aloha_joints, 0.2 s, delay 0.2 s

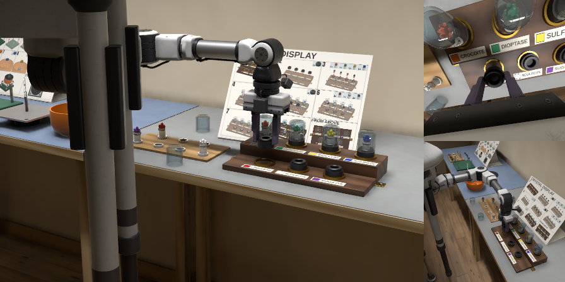R joints 21 90 88 101 90 91 88, 399 -489 886, 0 -1 -100, -51 -86 1, 43. Torso joints 617. Base. Camera -1148 -323 1355, 96 -2 -29, -2 -100 0
[0.375, 1.570, 1.540, 1.763, 1.573, 1.595, 1.541, 0.39, 0.617, 0.000, 0.000, 0.000]

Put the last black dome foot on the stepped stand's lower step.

[0.370, 1.548, 1.567, 1.767, 1.599, 1.573, 1.542, 0.36, 0.617, 0.000, 0.000, 0.000]
